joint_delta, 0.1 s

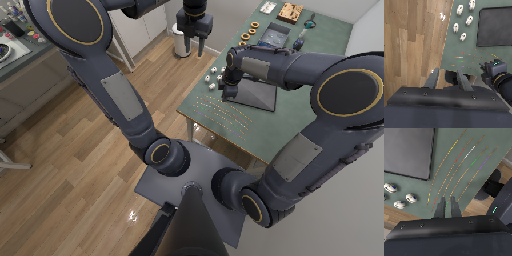R joints -43 41 -8 92 -12 60 108, 421 37 929, 0 0 -100, -91 -42 0, 12. L joints -13 16 0 81 -19 88 14, 454 216 1096, 0 0 -100, 0 -100 0, 44. Torso joints 469. Camera 24 25 1457, 33 15 -93, 42 -91 0

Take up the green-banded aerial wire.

R458542482497523465612500
